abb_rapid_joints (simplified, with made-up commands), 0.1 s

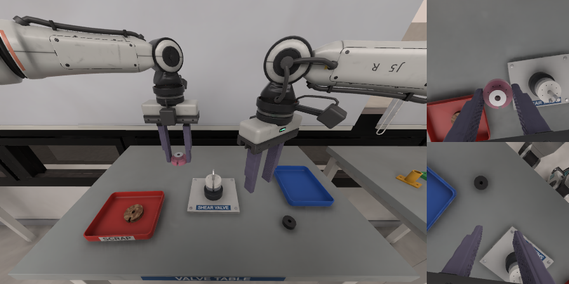R joints 122 31 -99 101 -62 92 36, 416 -110 120, 0 0 -100, -54 84 0, 52. L joints 125 19 -114 77 125 -89 50, 502 107 128, 0 0 -100, 0 -100 0, 47. Torso joints 252. Base. Camera 160 1 385, 86 1 -51, 1 -100 0
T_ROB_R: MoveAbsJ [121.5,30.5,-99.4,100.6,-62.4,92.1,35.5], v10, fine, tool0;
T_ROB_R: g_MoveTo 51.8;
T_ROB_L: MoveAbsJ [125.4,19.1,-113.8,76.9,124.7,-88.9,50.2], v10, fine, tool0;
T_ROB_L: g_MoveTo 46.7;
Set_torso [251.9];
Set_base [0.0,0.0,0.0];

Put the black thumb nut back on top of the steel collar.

T_ROB_R: MoveAbsJ [120.1,38.8,-99.7,108.8,-64.8,92.0,26.6], v400, fine, tool0;
T_ROB_L: MoveAbsJ [126.7,13.7,-111.8,74.3,127.3,-90.1,53.6], v300, fine, tool0;
T_ROB_L: g_MoveTo 36.7;
Set_torso [251.0];
Set_base [-0.1,0.0,0.0];
